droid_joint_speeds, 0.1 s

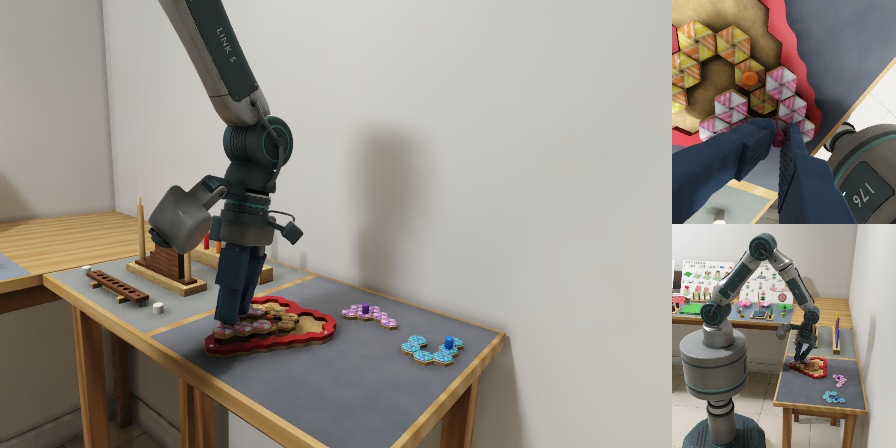R joints 19 32 117 -3 45 -112, 428 -143 44, -23 4 -97, -97 -10 23, 10. Torso joints 135. Camera -40 -505 307, 90 39 -21, 40 -91 5

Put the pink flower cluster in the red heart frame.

[0.01, 0.04, 0.01, 0.00, -0.06, 0.00, 1.00, 0.000]
